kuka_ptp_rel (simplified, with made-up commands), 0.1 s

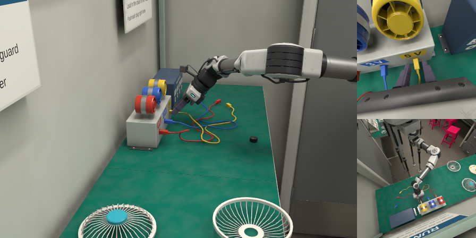R joints -8 100 108 89 123 59 -82, 849 -352 852, 65 -17 -75, -26 -97 0, 30. Torso joints 585. Base. Camera 973 953 1365, -9 -92 -39, -99 10 0

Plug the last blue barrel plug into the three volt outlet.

PTP_REL {A1 -0.58, A2 1.25, A3 -1.08, A4 1.97, A5 -1.16, A6 0.94, A7 0.29}
